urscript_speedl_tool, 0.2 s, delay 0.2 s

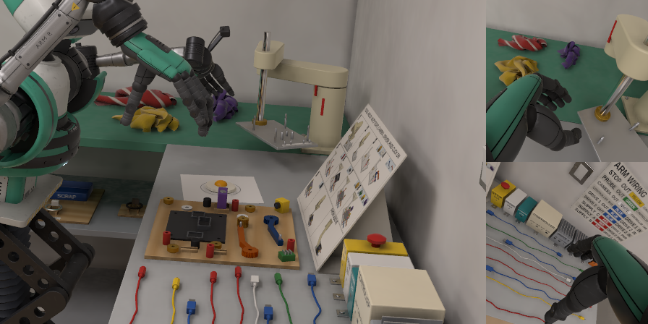R -92 324 1175, 0 100 0, 100 0 -7, 96, tips 15 -12 123, 21 106 124, 4 106 125, -13 107 122, -28 104 102. L -8 512 2249, 63 72 30, 41 2 -91, 44, tips 15 -17 124, 21 -77 125, 4 -77 125, -12 -77 122, -27 -79 109. Base. Camera 713, 2 31 95, 100 -8 0

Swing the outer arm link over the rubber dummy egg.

speedl(in_tool([0.000, 0.000, 0.000, 0.00, 0.00, 0.00]), a=5) # right
rq_move(0) # right
set_thumb([0.000, 0.000, 0.000]) # right
set_index([0.000, 0.000, 0.000]) # right
set_middle([0.000, 0.000, 0.000]) # right
set_ring([0.000, 0.000, 0.000]) # right
set_little([0.000, 0.000, 0.000]) # right
speedl(in_tool([0.063, -0.015, 0.139, 0.00, 0.00, 0.00]), a=5) # left
rq_move(137) # left
set_thumb([0.000, 0.000, 0.000]) # left
set_index([0.000, 0.000, 0.000]) # left
set_middle([0.000, 0.000, 0.000]) # left
set_ring([0.000, 0.000, 0.000]) # left
set_little([0.000, 0.000, 0.000]) # left
set_base([0.000, 0.000, 0.00])
